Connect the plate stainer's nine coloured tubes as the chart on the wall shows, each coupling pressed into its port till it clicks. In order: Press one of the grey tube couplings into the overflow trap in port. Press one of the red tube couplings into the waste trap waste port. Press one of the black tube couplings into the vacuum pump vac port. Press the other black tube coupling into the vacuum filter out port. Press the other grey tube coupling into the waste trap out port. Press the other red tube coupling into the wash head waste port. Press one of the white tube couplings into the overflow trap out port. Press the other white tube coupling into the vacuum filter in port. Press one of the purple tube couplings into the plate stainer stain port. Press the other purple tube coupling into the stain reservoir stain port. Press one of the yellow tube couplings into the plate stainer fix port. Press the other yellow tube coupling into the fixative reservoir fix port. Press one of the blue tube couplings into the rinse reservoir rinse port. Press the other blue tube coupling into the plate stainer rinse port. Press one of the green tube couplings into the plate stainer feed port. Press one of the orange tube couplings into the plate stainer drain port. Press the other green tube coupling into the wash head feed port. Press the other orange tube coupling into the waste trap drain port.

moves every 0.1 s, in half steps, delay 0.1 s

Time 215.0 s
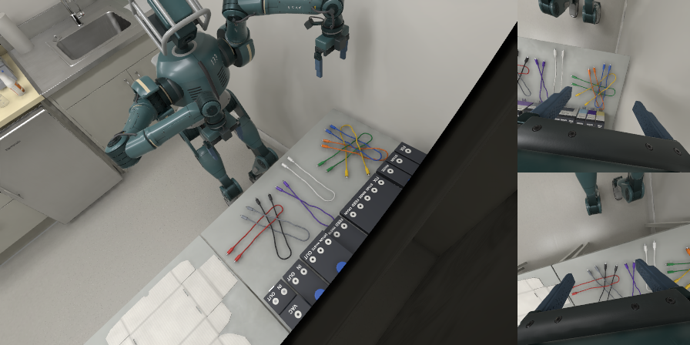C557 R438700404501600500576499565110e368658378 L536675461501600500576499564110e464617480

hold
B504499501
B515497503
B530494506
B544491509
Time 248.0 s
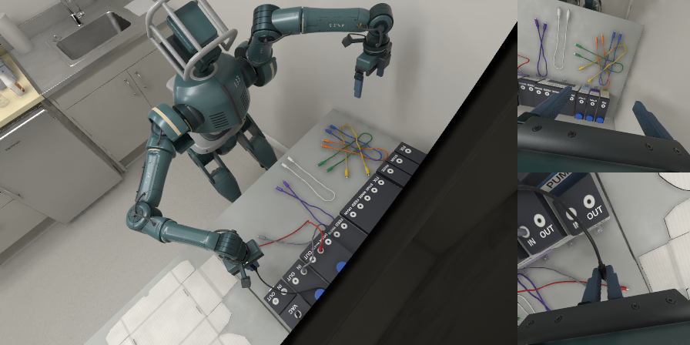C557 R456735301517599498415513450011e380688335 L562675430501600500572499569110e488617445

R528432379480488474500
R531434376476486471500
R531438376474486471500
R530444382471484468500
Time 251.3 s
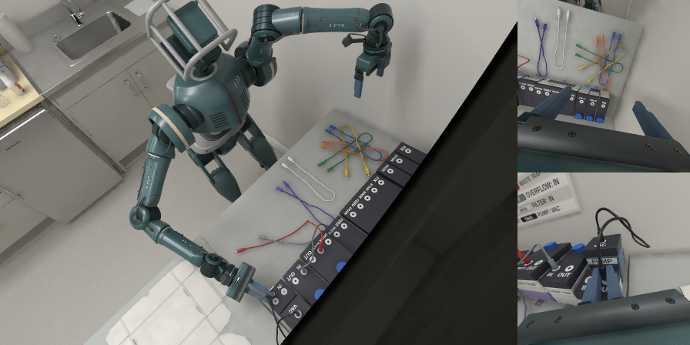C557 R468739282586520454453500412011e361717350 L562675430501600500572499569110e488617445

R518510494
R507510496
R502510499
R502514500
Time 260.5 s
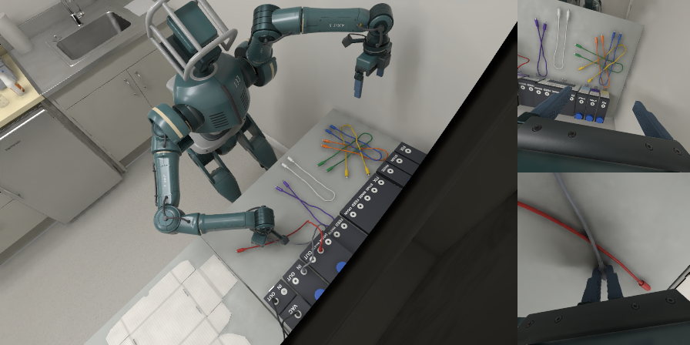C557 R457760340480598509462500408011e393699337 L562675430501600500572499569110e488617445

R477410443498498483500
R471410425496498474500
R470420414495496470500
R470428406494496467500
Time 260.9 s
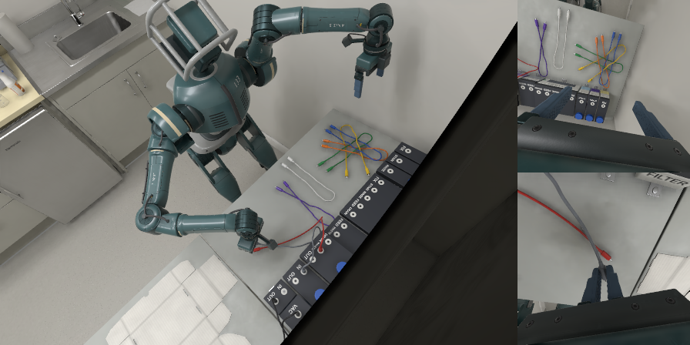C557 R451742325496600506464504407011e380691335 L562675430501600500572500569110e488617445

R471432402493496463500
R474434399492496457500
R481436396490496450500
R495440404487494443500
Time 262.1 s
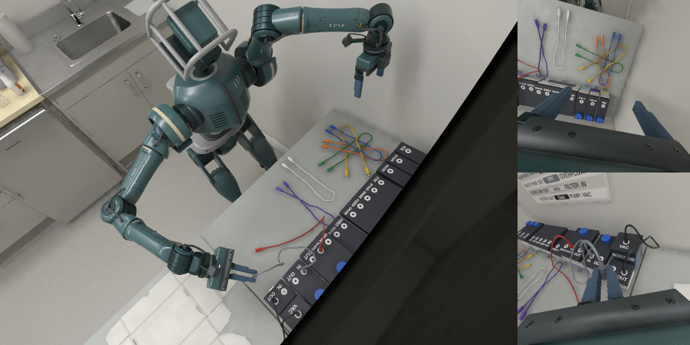C557 R464715296586549487482505402011e353691343 L562675430501600500572500569110e488617445

R583508562487500460500e513526499
R588516568488500464500e528542497
R588530568489500468500e543550494
R577544548493500480500
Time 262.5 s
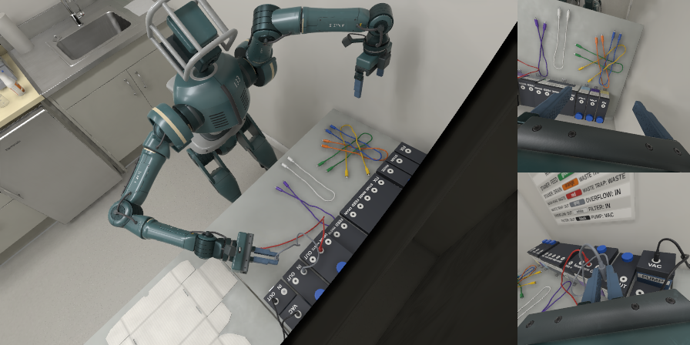C557 R481718309596524484483501401011e359698343 L562675430501600500572499569110e488617445

R562554524
R551544502
R547526495
R544510490
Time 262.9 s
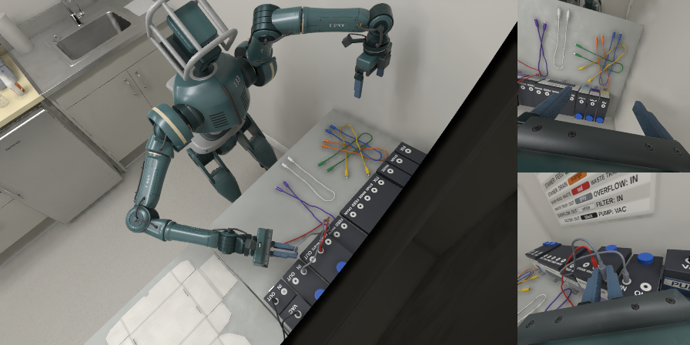C557 R493727312597520484483501401011e369705341 L562675430501600500572499569110e488617445

R542504490
R531498491
R518498494
R509496498
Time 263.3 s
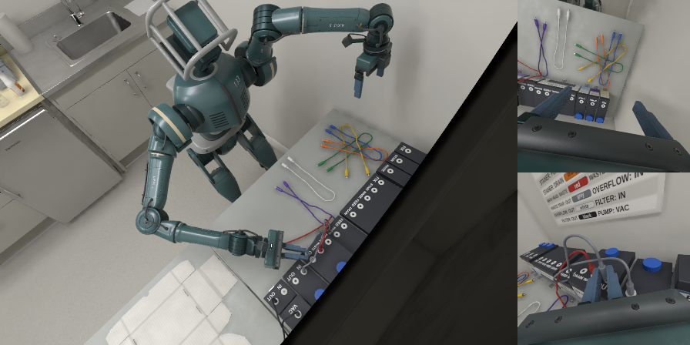C557 R500727310597520483483501401011e376705340 L562675430501600500572499569110e488617445

hold
hold
hold
R510506494498500500500
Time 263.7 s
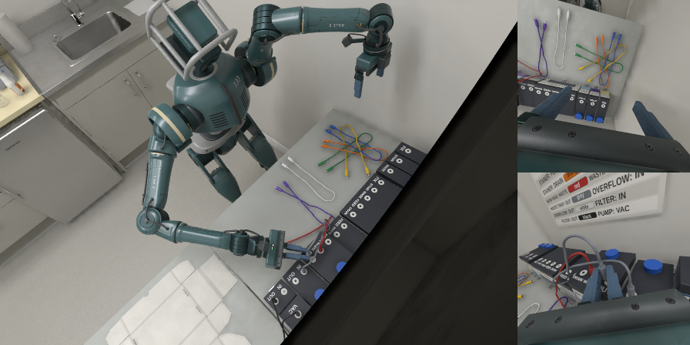C557 R500727310596521483483501401011e376704340 L562675430501600500572499569110e488617445

R521512491498500501500
R520516495
R509512496
R502512499
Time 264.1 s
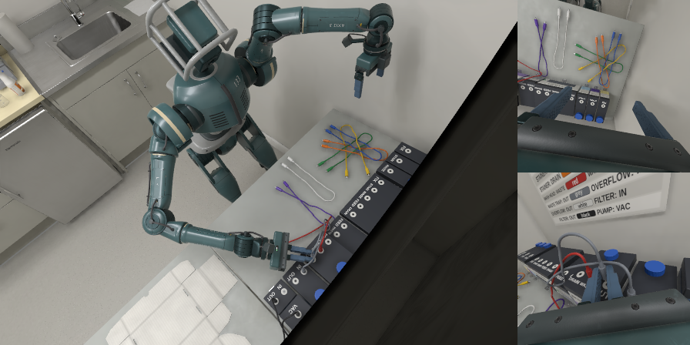C557 R503730309596521483483500401011e380708341 L562675430501600500572500569110e488617445

R500512498
R500520500500500502500
R496528501501500504500
R496540501502500509500
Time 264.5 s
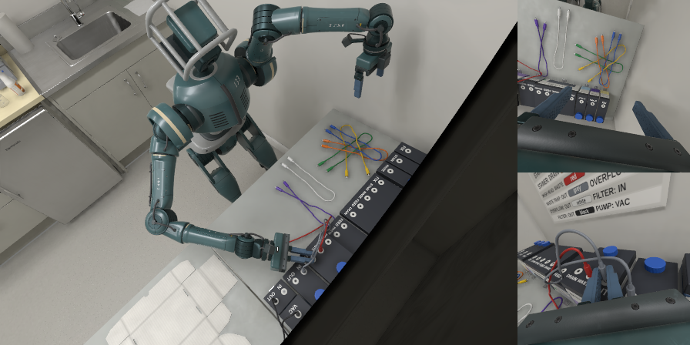C557 R503732309596521483483500401011e380711342 L562674431501600500572500569110e488617445

R494552500503500511500
R491564502503500513500
R489572501504498516500
R489570501
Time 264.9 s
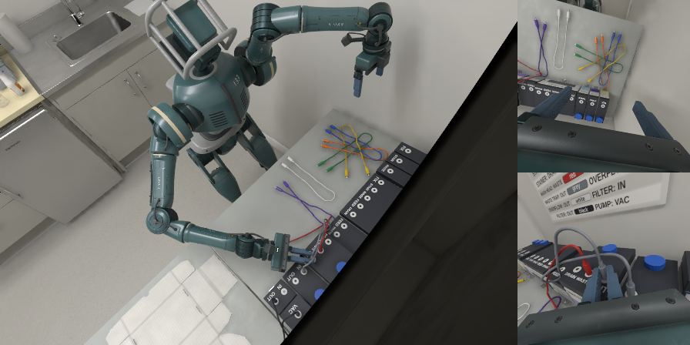C557 R503733309596521482482499402011e381713343 L562674431501600499572500569110e488617445

R491562502504498516500
R496540501503498511500
R500518500503498505500
R502504499503498503500
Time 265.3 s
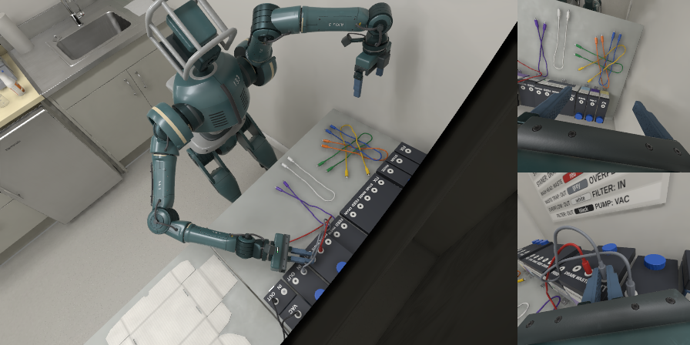C557 R503733309596520483482499402011e380713343 L562675431501600500572500569110e488617445

R504496499502498500500
R504494499
hold
R504494499499500498500
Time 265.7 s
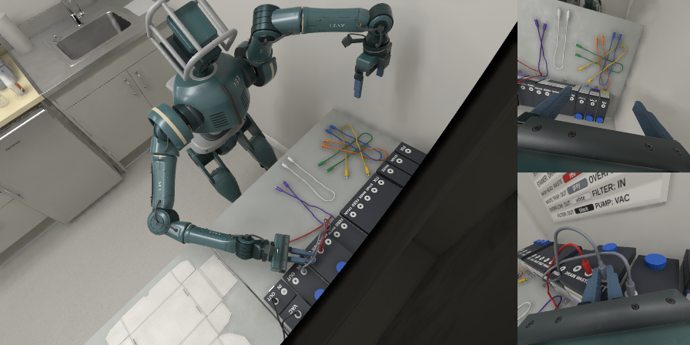C557 R503733309596521484483500401011e380713343 L562675430501600500572499569110e488617445

hold
hold
R500496498500500500510
R498498500500500500508
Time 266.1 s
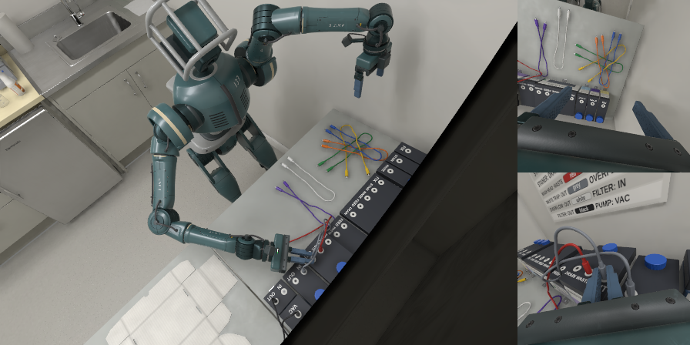C557 R503733309596521484483500401016e381714343 L562674430501600500572499569110e488617445

R496502501
R493500502
R483486504
R471474507
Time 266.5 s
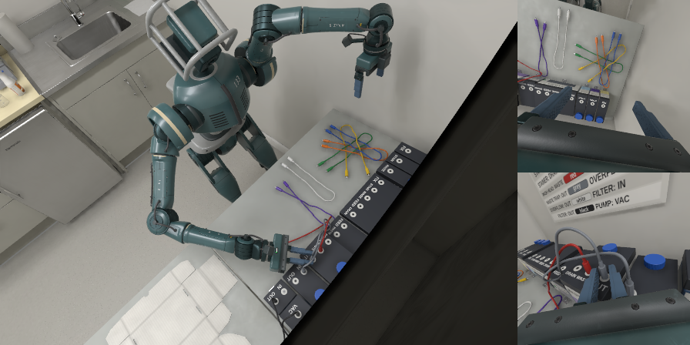C557 R502732309596521484483500401019e378712343 L562675430501600500572500569110e488617445

R471474509497500503500
R473484508498500508506e473424475
R478492507500500510500e480440483
R481494503500500508500e485472494
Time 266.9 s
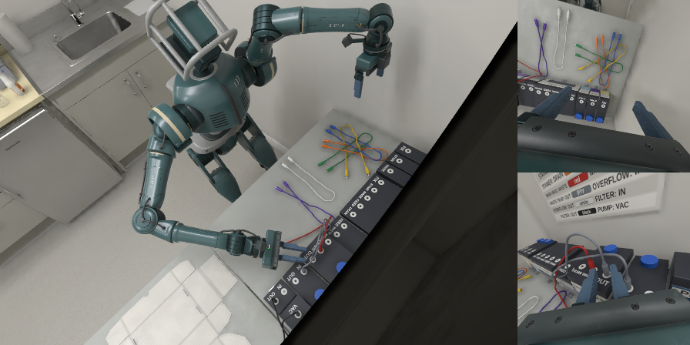C557 R496728311595525483483498401025e373700339 L562675430501600500572500569110e488617445

R486498505500500508500e490490500
R486496505500500508500e490490500
R479494511500500516500
R464494514498500526500
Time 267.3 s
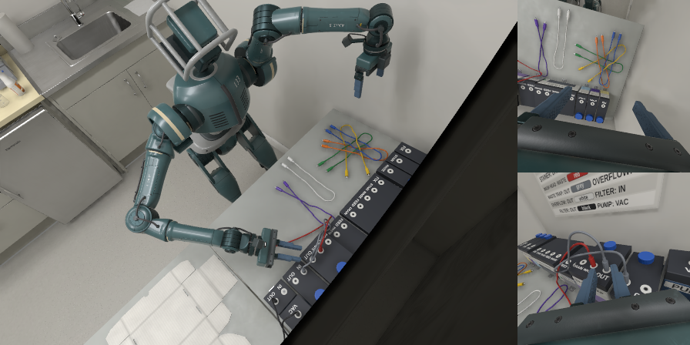C557 R492727312593532483483497401025e370698339 L562675430501600500572500569110e488617445

R454496519497498538500
R449500522494496548500
R450504525495496552500
R455510524497494555500
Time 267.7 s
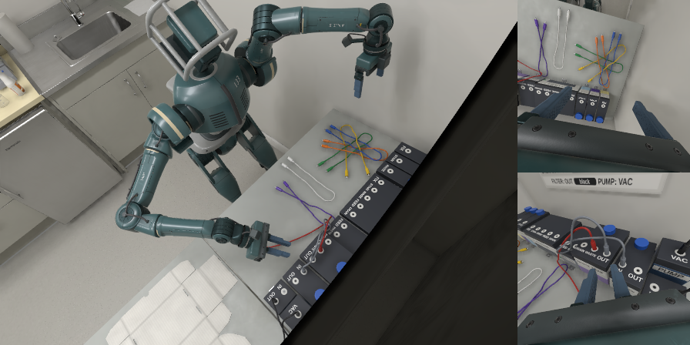C557 R482727316579559483487488402025e365691339 L562675430501600500572500569110e488617445

R457516522498494555500
R459522525498492557500
R458528527499490562500
R458532527502488565500
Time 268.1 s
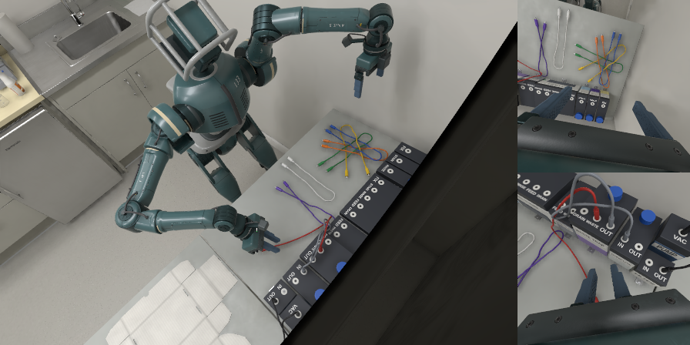C557 R473731322550585485499484401025e372687336 L562675430501600500572499569110e488617445

R459538525504488567500
R459548525505486569500
R461560525507486572500e590496494
R465570524510486568500e597502500
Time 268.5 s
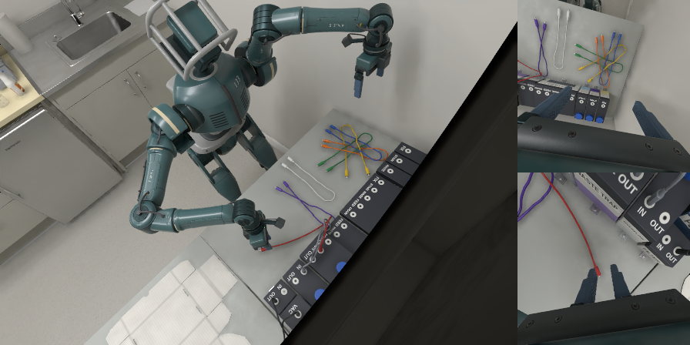C557 R465741327505600492515491402025e388686334 L562675430501600500572499569110e488617445

R475570516508490549500e575514504
R483562508505494528500e544524507
R491538504501498513500
hold
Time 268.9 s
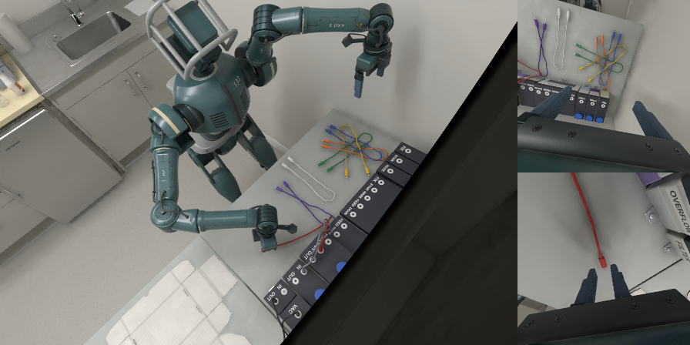C557 R461754329480598495521500402025e399689335 L562674430501600500572499569110e488617445

hold
hold
R494522499500496500500
R486544499501492502500
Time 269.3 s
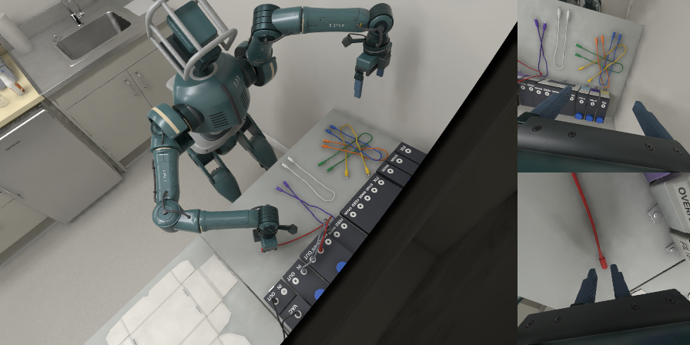C557 R461755329480598495522499402025e399690335 L562675430501600500572500569110e488617445

R485552500501492502500
R494540500
R498526501
R500514500
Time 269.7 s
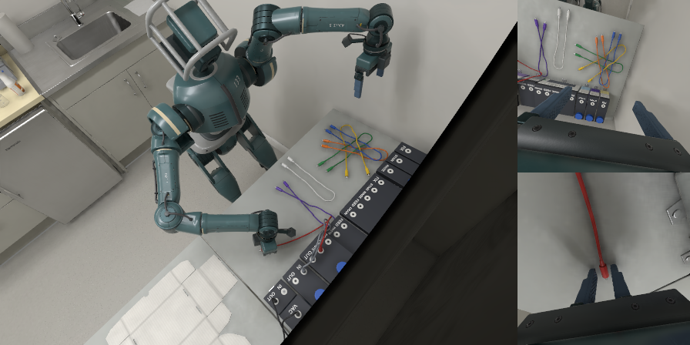C557 R459764329479598495526500403025e398693336 L562675430501600500572500569110e488617445

R500506500
hold
R500506500500500500475
hold
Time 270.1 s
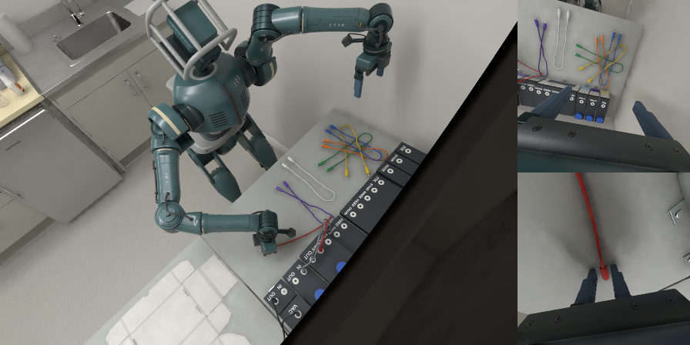C557 R459764329479598494525500403022e398693336 L562675430501600500572500569110e488617445

hold
hold
hold
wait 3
R506482500498500500500
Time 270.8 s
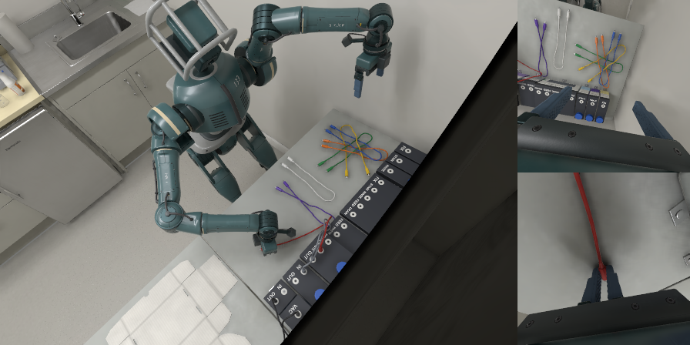C557 R459764330479598495526500403011e398693336 L562675431501600500572500569110e488617445

R515452500494502499500
R535412501487506495500
R551392502478508490500
R564382502473510485500
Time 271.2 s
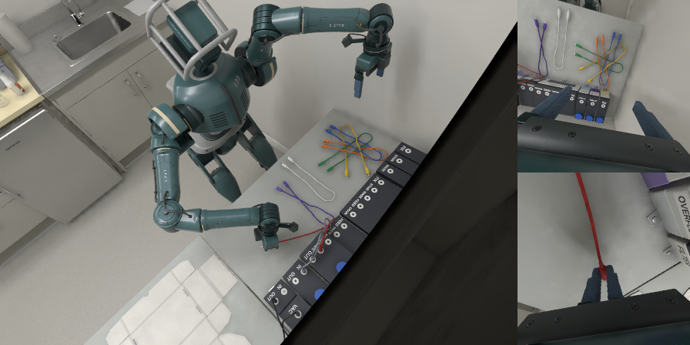C557 R466748330483598486522490403011e401687335 L562675430501600500572499569110e488617445

R567384503469512482500
R571386503468512482500
R574388502468514480500
R578390503468514478500
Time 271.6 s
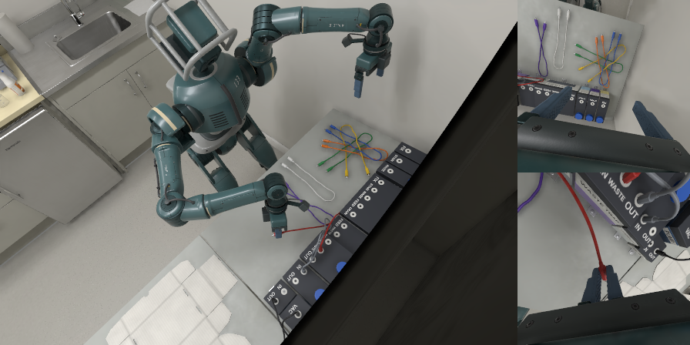C557 R480724331493594466510467406011e410677337 L562675430501600500572499569110e488617445

R580390503467514477500
R581390504465514475500
R583390504466514473500
R585392505464514470500
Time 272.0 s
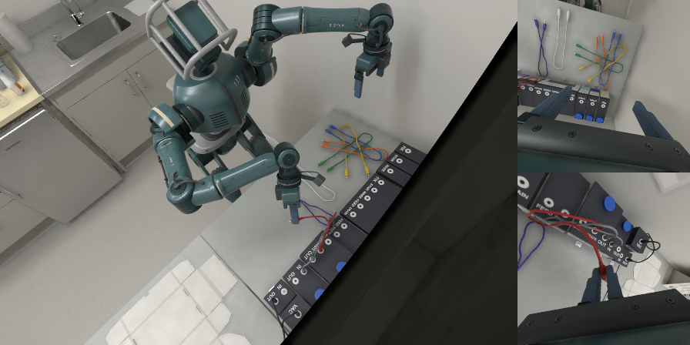C557 R497701332505583445493445417011e423666343 L562675430501600500572499569110e488617445

R587394505463514466500
R591396506464514462500
R593396507463512460500
R597402508460512453500
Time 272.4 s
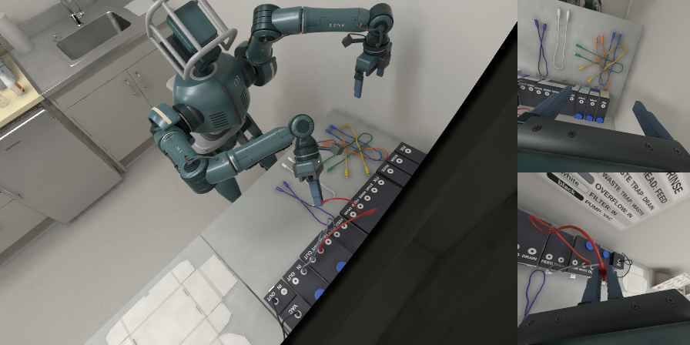C557 R516679333517564425468431435011e436657353 L562675430501600500572499569110e488617445

R598410510460512447500
R592430511464510439500
R582456510468508438500e539492551
R562492507476504440500e526492535
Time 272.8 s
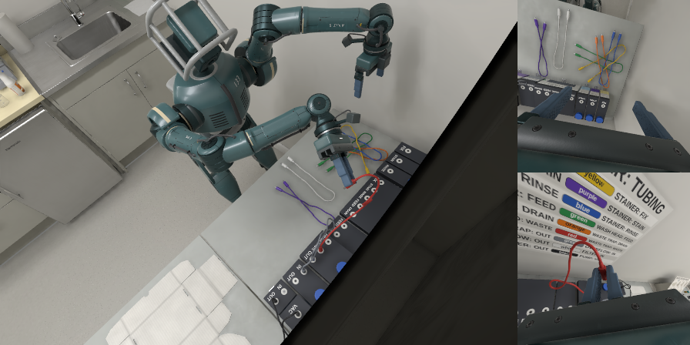C557 R534665335529533410436437456011e447654365 L562675430501600500572499569110e488617445

R542522506484502442500e514498520
R517558504492500449500e505506503
R501582504499498454500e498514491
R487596501505496462500e495512486
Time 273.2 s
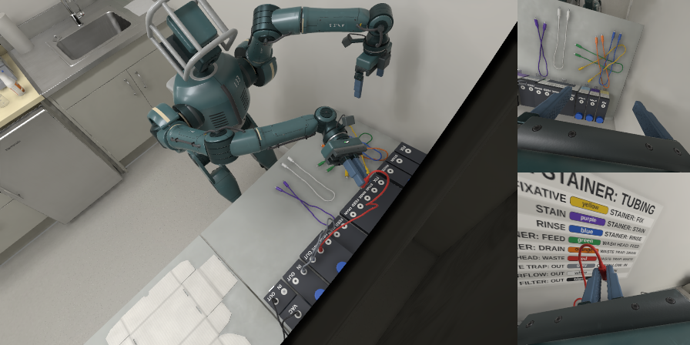C557 R540674337536513408416462461011e449655367 L562675430501600500572499569110e488617445

R478604499508496467500e493528478
R468612498511498472500e491542471
R463620499515498475500
R460624496516498479500
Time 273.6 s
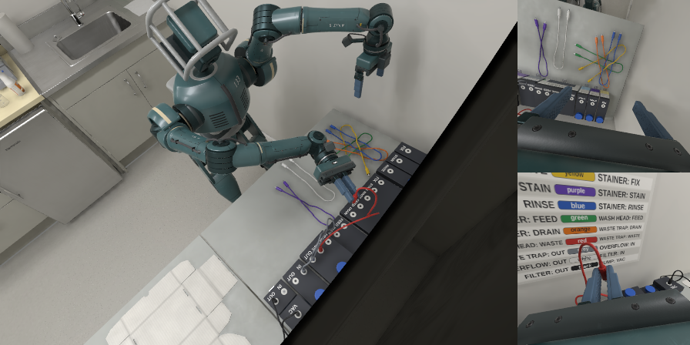C557 R534697337541512410411484457011e447663362 L562675430501600500572500569110e488617445

R458626496515498481500e491548479
R459626492515500483500e493548486
R463620493514500487500e493552488
R472602489512500495500
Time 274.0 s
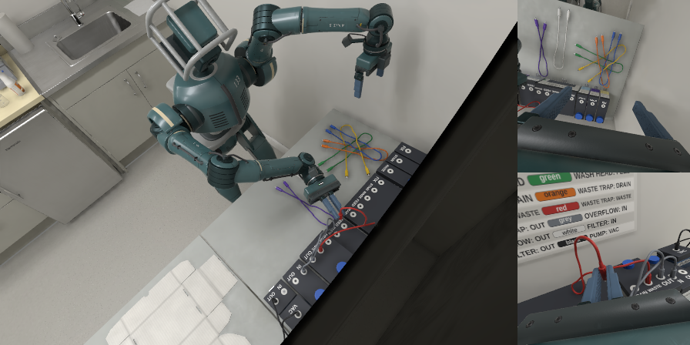C557 R525723335543516411410499456011e445674358 L562675430501600500572500569110e488617445

R484574488508500500500
R494540492506500501500
R499514498
hold
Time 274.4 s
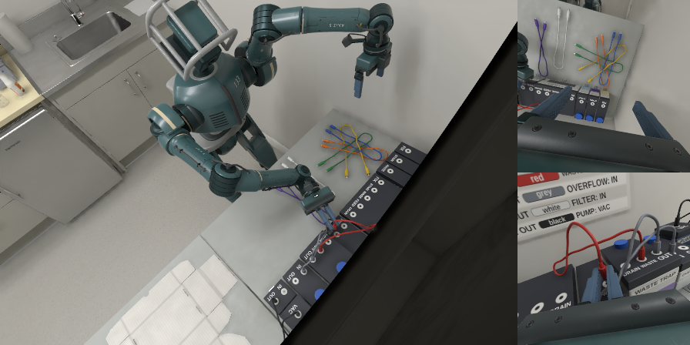C557 R523733333543519412410501456011e444679357 L562675430501600500572500569110e488617445

hold
R508506492502500499500
R515512483
R512516484
R506516493
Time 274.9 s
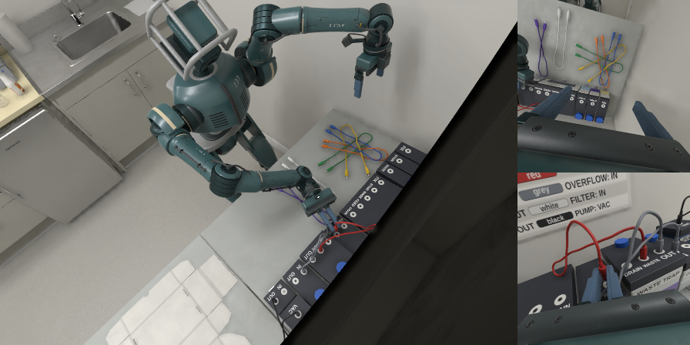C557 R525735331543520412410502456011e444682357 L562675430501600500572499569110e488617445

R500514498
R500514500
R500520502504500501500
R499530504506500501500
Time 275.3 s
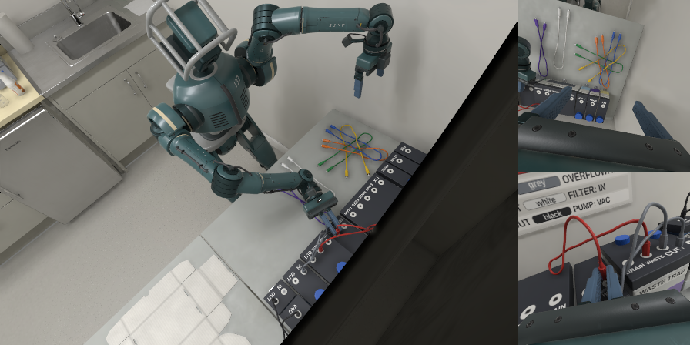C557 R525738331543520412410502456011e445684358 L562675430501600500572499569110e488617445

R497540505508500502500
R500552508509498504500
R500562510513498507500
R499568512516498508500
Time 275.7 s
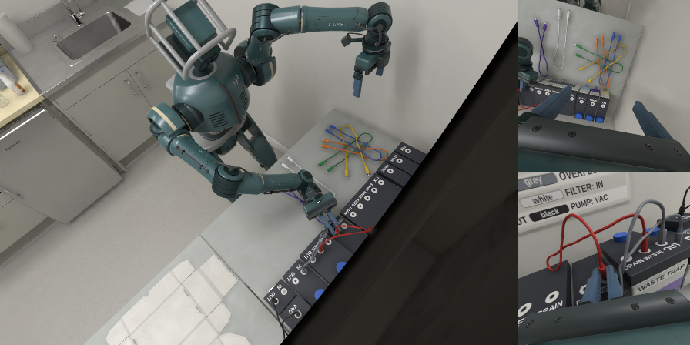C557 R525740331542519412410502457011e445686359 L562674431501600499572500569110e488617445

R497566512
R499562512515496508500
R500540508511496505500
R503518503507496504500e500492498
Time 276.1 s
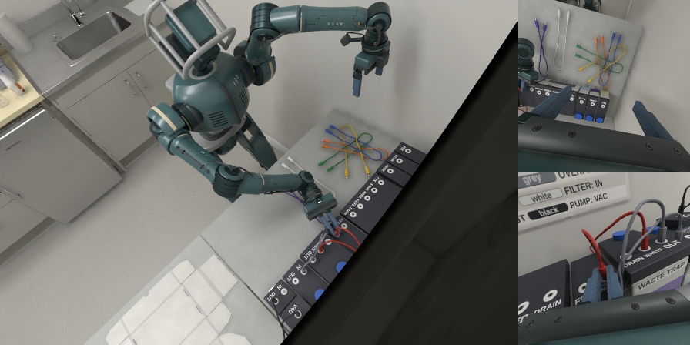C557 R525740331542518411410502457011e445687359 L562674431501600499572500569110e488617445

R504504501504496501500
R504496499500498500500
R504494499
hold
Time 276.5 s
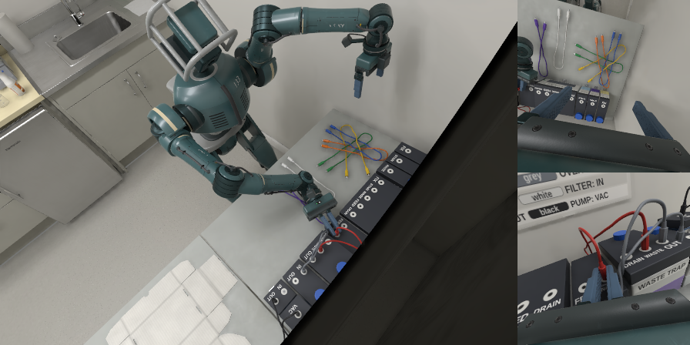C557 R525740331543520412410502457011e445685359 L562675430501600500572499569110e488618445

R504492499
hold
R504494499499498498510
R502496500499498498508
R500500502500500500500
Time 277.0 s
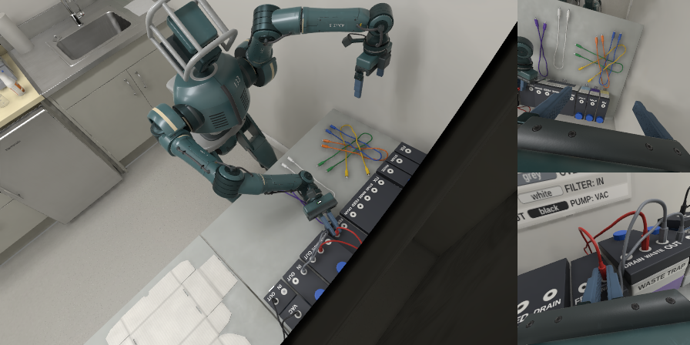C557 R525740331543520412410502456018e445685359 L562674430501600500572499569110e488617445

R496504501
R495500505
R489486520
R482468541500500498500
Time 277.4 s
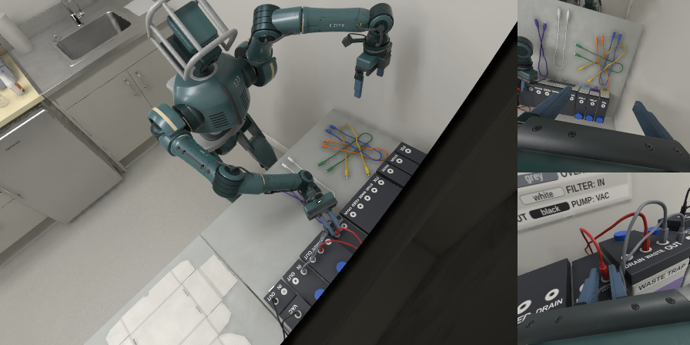C557 R525739332543520412410501456019e445684358 L562675430501600500572500569110e488617445

R468456570509500504500
R456450594521502516506e492442492 Le500500498
R450452609531502526500e495438497
R448460615539502533500
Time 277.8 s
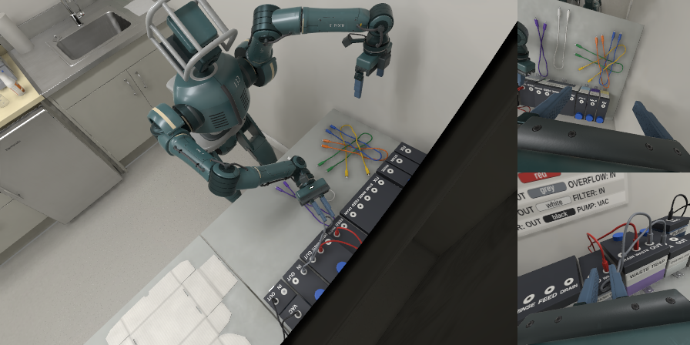C557 R517730347541531414410500456025e443673356 L562675430501600500572500569110e488617445

R446470614547502536500
R449478613552502540500
R451488612556500541500
R452496610560498542500e503500503
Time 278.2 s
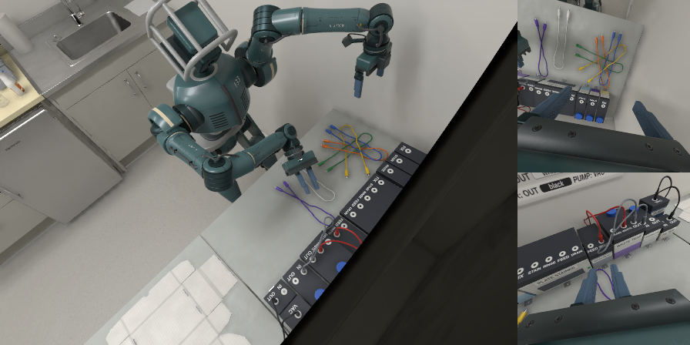C557 R506724371528567431411491455025e442668356 L562675430501600500572500569110e488618445

R453506606562496542500e501490502
R456514602562494540500e503502503
R458522601563494538500
R459532599565494537500
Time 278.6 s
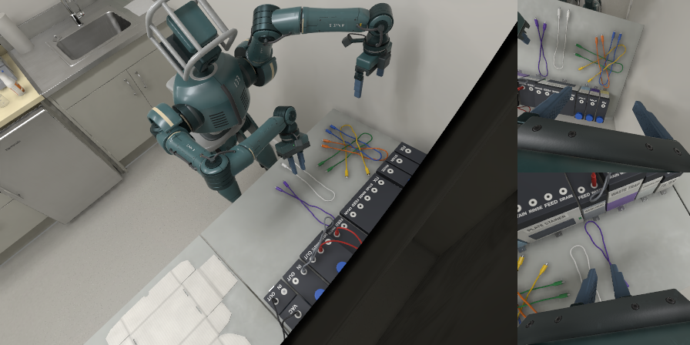C557 R497726392506594467417487446025e443670356 L562675430501600500572500569110e488617445

R460544593565494535500
R462558587566494533500
R464582580563494530500
R468598568555494526500
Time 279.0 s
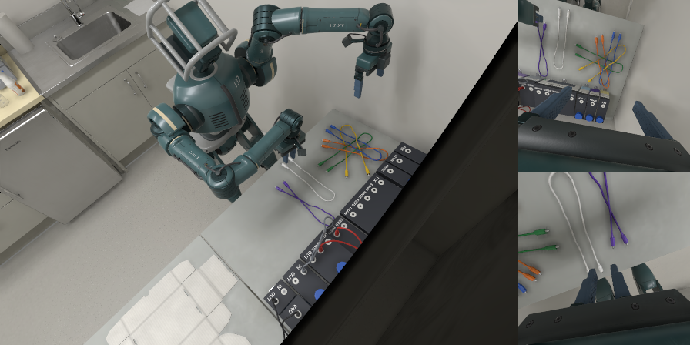C557 R488736411482598512422494437025e442687356 L562675430501600500572499569110e488617445

R476592546535496515500
R488570524515500506500
R496540507504500501500
R500514502
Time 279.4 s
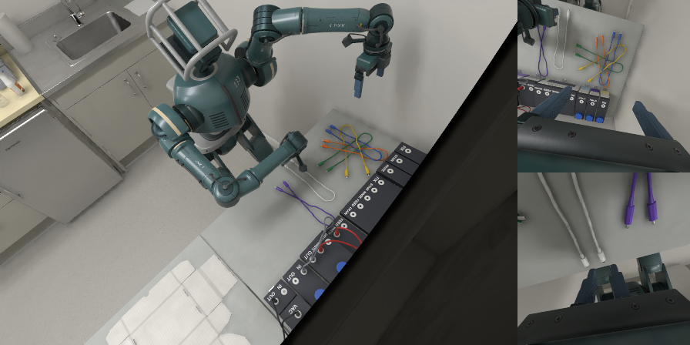C557 R484753419472591532424500435025e440700357 L562675430501600500572499569110e488617445

hold
hold
R497520505500492500500
R493538511502486500500
